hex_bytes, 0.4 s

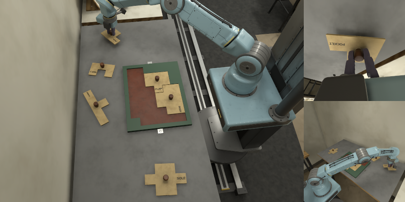R -209 870 962, -1 100 0, -88 0 47, 19. Base. Camera 921, 0 85 52, 100 0 0

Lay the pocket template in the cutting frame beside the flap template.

A1D5286747F47FD9FEDE1800800800
